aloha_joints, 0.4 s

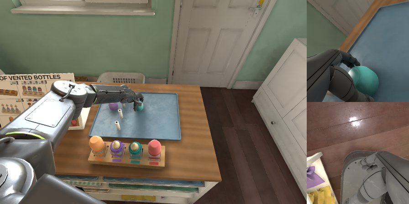R joints 0 27 -72 35 -28 11 -128, 181 -242 505, 47 69 -56, -40 -40 -83, 81, tips 13 -10 103, 18 89 104, 3 90 105, -11 90 102, -24 88 86. L joints 66 38 -109 51 67 -18 40, 634 333 791, 0 0 -100, -100 0 0, 65, tips 13 0 104, 20 -78 105, 6 -79 106, -8 -34 55, -18 -33 50. Torso joints 800. Base. Head 22 48. Camera 126 30 1468, 62 25 -74, 38 -93 0
[1.155, 0.655, -1.909, 0.888, 1.175, -0.308, 0.691, 0.81, 0.013, 0.000, 0.104, 0.020, -0.078, 0.105, 0.006, -0.079, 0.106, -0.008, -0.034, 0.055, -0.018, -0.033, 0.050, 0.003, 0.469, -1.252, 0.618, -0.494, 0.194, -2.227, 1.00, 0.013, -0.010, 0.103, 0.018, 0.089, 0.104, 0.003, 0.090, 0.105, -0.011, 0.090, 0.102, -0.024, 0.088, 0.086, 0.800, 0.000, 0.000, 0.000, 0.386, 0.838]

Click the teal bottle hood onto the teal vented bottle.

[1.155, 0.655, -1.909, 0.888, 1.175, -0.308, 0.692, 0.42, 0.013, -0.016, 0.105, 0.020, -0.061, 0.105, 0.006, -0.062, 0.106, -0.008, -0.034, 0.055, -0.018, -0.033, 0.050, 0.003, 0.469, -1.252, 0.618, -0.494, 0.194, -2.227, 1.00, 0.013, -0.010, 0.103, 0.018, 0.089, 0.104, 0.003, 0.090, 0.105, -0.011, 0.090, 0.102, -0.024, 0.088, 0.086, 0.800, 0.000, 0.000, 0.000, 0.388, 0.838]
